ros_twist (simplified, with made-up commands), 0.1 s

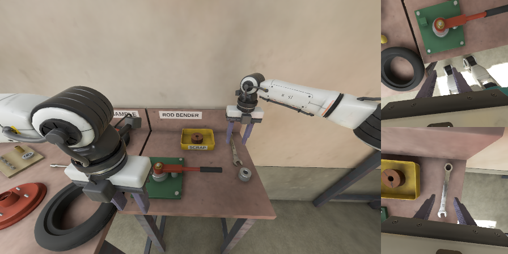R 547 -280 56, 0 0 -100, -25 -97 0, 60. L 311 106 110, 0 0 -100, -26 -97 -1, 50. Base. Camera 156 -13 453, 79 -12 -60, -15 -99 0

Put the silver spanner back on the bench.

right_twist: {linear: {x: 0.004, y: -0.003, z: 0.155}, angular: {x: 0.00, y: 0.00, z: 0.00}}
right_gripper: {position: 0.060}
left_twist: {linear: {x: 0.000, y: 0.000, z: 0.000}, angular: {x: 0.00, y: 0.00, z: 0.00}}
left_gripper: {position: 0.050}
cmd_vel: {linear: {x: 0.000, y: 0.000}, angular: {z: 0.00}}
